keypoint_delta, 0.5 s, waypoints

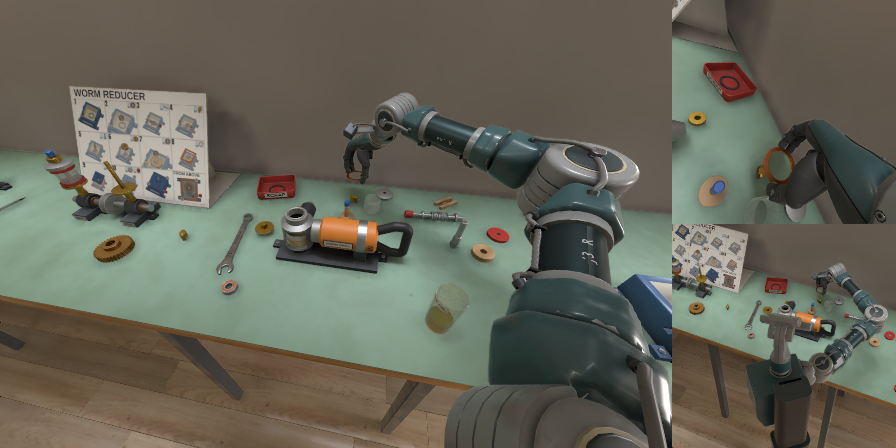R 60 369 624, -4 100 -1, -46 -1 89, 52, tips 16 13 124, 23 81 126, 6 80 125, -10 41 61, -21 40 55. Base. Head -30 42. Camera 1335, 0 67 74, 100 0 0

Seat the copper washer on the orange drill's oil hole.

R501497497492500512506500486t500504500i500499500m500497499r500500500l500500500 B506510500 E500500
